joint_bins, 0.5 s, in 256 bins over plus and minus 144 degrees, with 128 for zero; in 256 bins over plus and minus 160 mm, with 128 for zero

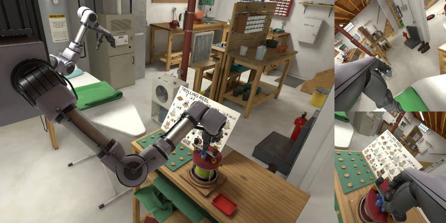R joints 24 44 92 61 -82 -25, 549 -470 207, 0 0 -100, 87 49 0, 25, tips 15 27 124, 22 67 125, 5 67 125, -11 40 66, -27 37 59. L joints 53 27 97 28 -112 3, 593 424 416, 0 0 -100, -100 0 0, 96, tips 15 12 123, 26 -105 124, 5 -106 125, -16 -106 122, -40 -102 103. Torso joints 804. Base. Camera -107 -871 805, 61 61 -51, 73 -68 7

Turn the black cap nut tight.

130 128 126 130 126 122 7 129 137 127 128 122 127 128 120 127 128 128 127 128 128 128 128 128 128 128 128 128 255 128 128 128 128 128 128 128 128 128 128 128 128 128 128 128 128 128 128 128
